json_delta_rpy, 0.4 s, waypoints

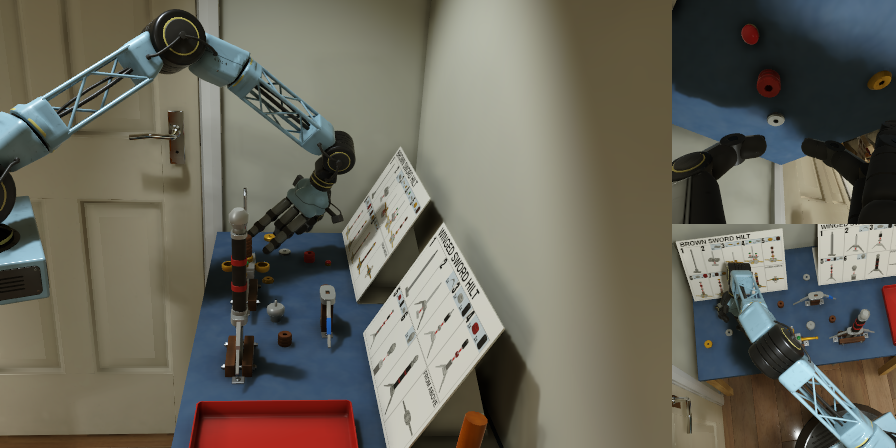R 786 210 68, -27 38 -88, -89 -44 9, 42, tips 0 -33 158, 30 123 159, 0 32 160, -30 125 157. Camera 113 -1361 791, 42 82 -37, 90 -44 4

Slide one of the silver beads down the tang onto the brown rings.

{"arm": {"position": {"x": -6.1, "y": 29.3, "z": -21.9}, "rotation": {"roll": -1.1, "pitch": -1.2, "yaw": -0.1}, "thumb": {"thumb_x": 0.0, "thumb_y": 0.1, "thumb_z": 0.1}, "index": {"index_x": 0.0, "index_y": 2.3, "index_z": -2.1}, "middle": {"middle_x": 0.0, "middle_y": -0.6, "middle_z": -0.1}, "ring": {"ring_x": 0.0, "ring_y": -0.7, "ring_z": 0.8}}}
